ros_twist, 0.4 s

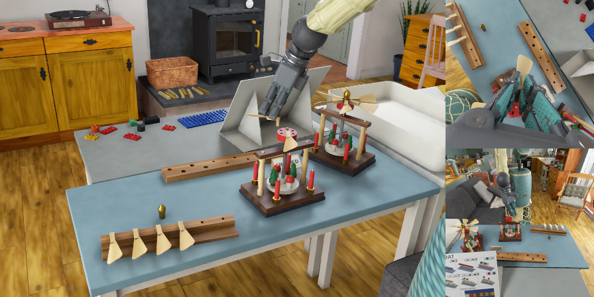R 694 -377 273, 36 9 -93, 26 -96 0, 10. Base. Camera 126 570 705, 55 -71 -45, -79 -62 1

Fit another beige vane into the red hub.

twist: {linear: {x: -0.002, y: -0.047, z: -0.022}, angular: {x: 0.00, y: -0.01, z: -0.38}}
gripper: {position: 0.000}
cmd_vel: {linear: {x: 0.000, y: 0.000}, angular: {z: 0.000}}
